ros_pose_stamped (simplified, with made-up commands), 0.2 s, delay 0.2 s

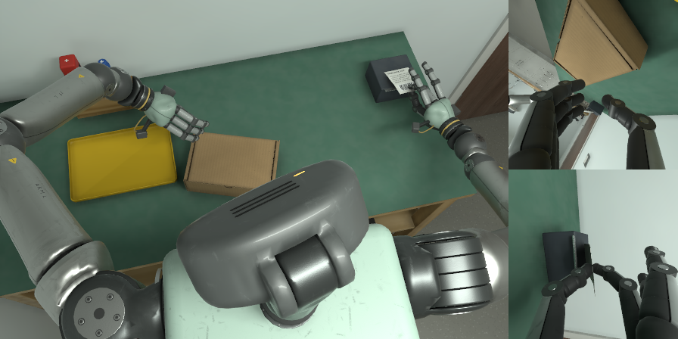R 647 -493 936, 93 34 -16, 16 4 99, 0, tips 0 -8 144, 23 82 144, 0 4 146, -23 79 145. L 577 124 992, -16 -70 -70, 85 26 -45, 26, tips 0 22 145, 23 -21 146, 0 -21 146, -23 -21 146. Base. Camera -19 50 2004, 41 -5 -91, -13 -99 0
right_pose: {position: {x: 0.6471, y: -0.4927, z: 0.9363}, orientation: {x: 0.441, y: 0.623, z: 0.532, w: 0.367}}
right_gripper: {position: 0.0000}
right_thumb: {thumb_x: 0.0000, thumb_y: -0.0084, thumb_z: 0.1443}
right_index: {index_x: 0.0230, index_y: 0.0816, index_z: 0.1440}
right_middle: {middle_x: 0.0000, middle_y: 0.0045, middle_z: 0.1464}
right_ring: {ring_x: -0.0230, ring_y: 0.0786, ring_z: 0.1450}
left_pose: {position: {x: 0.5773, y: 0.1236, z: 0.9921}, orientation: {x: 0.486, y: 0.782, z: -0.368, w: 0.129}}
left_gripper: {position: 0.0261}
left_thumb: {thumb_x: 0.0000, thumb_y: 0.0225, thumb_z: 0.1448}
left_index: {index_x: 0.0230, index_y: -0.0209, index_z: 0.1464}
left_middle: {middle_x: 0.0000, middle_y: -0.0213, middle_z: 0.1463}
left_ring: {ring_x: -0.0230, ring_y: -0.0209, ring_z: 0.1464}
base: {forward: 0.0000, left: 0.0000, turn_left: 0.000}

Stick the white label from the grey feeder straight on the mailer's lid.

right_pose: {position: {x: 0.6182, y: -0.4697, z: 0.9896}, orientation: {x: 0.447, y: 0.619, z: 0.529, w: 0.371}}
right_thumb: {thumb_x: 0.0000, thumb_y: -0.0002, thumb_z: 0.1402}
right_index: {index_x: 0.0230, index_y: 0.0812, index_z: 0.1442}
right_middle: {middle_x: 0.0000, middle_y: -0.0115, middle_z: 0.1383}
right_ring: {ring_x: -0.0230, ring_y: 0.0781, ring_z: 0.1452}
left_pose: {position: {x: 0.5767, y: 0.1175, z: 0.9878}, orientation: {x: 0.376, y: 0.842, z: -0.384, w: 0.043}}
left_gripper: {position: 0.0264}
left_thumb: {thumb_x: 0.0000, thumb_y: 0.0227, thumb_z: 0.1449}
left_index: {index_x: 0.0230, index_y: -0.0212, index_z: 0.1465}
left_middle: {middle_x: 0.0000, middle_y: -0.0216, middle_z: 0.1464}
left_ring: {ring_x: -0.0230, ring_y: -0.0207, ring_z: 0.1465}
base: {forward: 0.0000, left: 0.0001, turn_left: 0.001}
